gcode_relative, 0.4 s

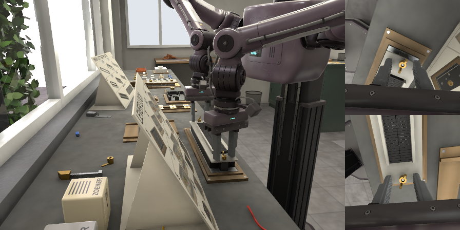R 348 -88 882, 0 0 -100, 92 -39 0, 38. L 470 208 882, 0 0 -100, 100 -3 0, 38. Base. Camera 897 709 1191, -45 -84 -30, -88 48 -1

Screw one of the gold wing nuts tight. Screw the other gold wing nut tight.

T1 G91 G1 X-0.2 Y-0.4 Z0.8 A-0.2 B0.0 C50.8 S38.2
T2 G91 G1 X-0.1 Y-0.9 Z0.0 A-0.2 B0.0 C50.8 S38.2
